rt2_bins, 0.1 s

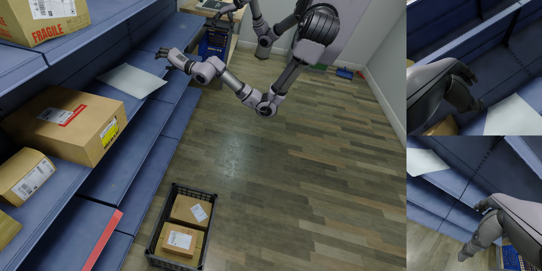R 468 -225 1142, 0 0 -100, 100 0 0, 96, tips 15 -12 123, 26 105 124, 5 106 125, -16 106 122, -40 102 103. L 613 232 1100, 82 -14 -56, -55 9 -83, 45, tips 15 -17 124, 23 -77 126, 5 -77 125, -13 -77 122, -34 -78 109. Base. Camera 171 1054 1586, 17 -67 -72, -93 -34 10

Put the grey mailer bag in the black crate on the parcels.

0 128 128 121 128 128 128 0 128 128 128 128 128 128 128 128 128 128 128 128 128 128 128 128 128 121 128 128 128 136 128 128 128 128 128 128 128 128 128 128 128 128 128 128 128 128 128 128
